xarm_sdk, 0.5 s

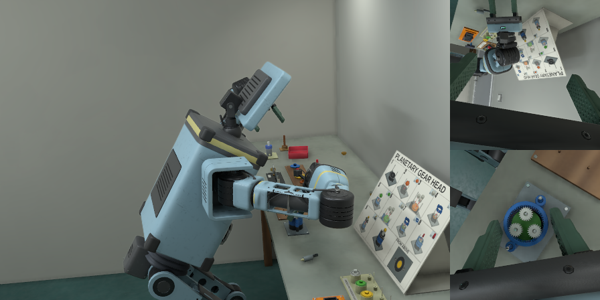R 336 -88 860, -30 43 -85, 83 56 -1, 59. L 326 153 1152, 29 -73 -62, 95 28 12, 110. Base. Camera -234 -1737 1645, 18 94 -29, 97 -22 -8
right.set_servo_cartesian([335.9, -87.8, 860.0, -179.6, -31.8, 123.9])
right.set_gripper_position(456)
left.set_servo_cartesian([325.9, 152.7, 1151.7, 169.3, 50.8, 98.1])
left.set_gripper_position(850)
base.move(0.0, 0.0, 0.0)

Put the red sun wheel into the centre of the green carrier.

right.set_servo_cartesian([351.3, -104.5, 911.3, -179.3, -31.4, 115.2])
left.set_servo_cartesian([353.6, 192.8, 1108.1, 164.2, 41.8, 88.1])
base.move(-0.2, 0.1, 0.0)
